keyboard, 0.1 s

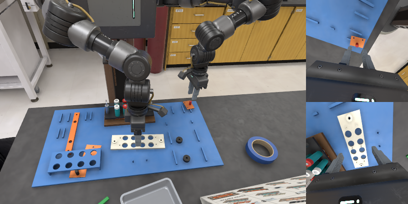R -29 588 451, 0 100 0, 6 0 -100, 86. L 208 578 669, 0 100 0, -29 0 96, 31. Base. Camera 662, 3 69 73, 100 -5 0

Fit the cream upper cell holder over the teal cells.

R> f5
